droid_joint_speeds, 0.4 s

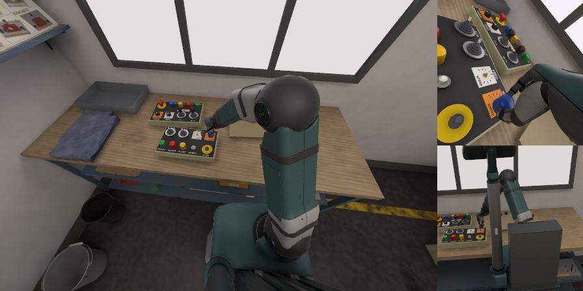R joints -29 25 117 1 -1, 527 272 119, 0 -1 -100, 87 49 0, 16, tips 15 25 124, 15 67 125, 6 44 63. Torso joints 607. Base. Camera 11 179 747, 57 5 -82, 9 -100 0

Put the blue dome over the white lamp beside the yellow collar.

[-0.41, -0.04, 0.02, 0.03, 0.01, 1.00, 0.000, 0.000, 0.000, 0.000, 0.000, 0.000, 0.000, 0.000, 0.000, 0.000, 0.000, 0.000, 0.000]
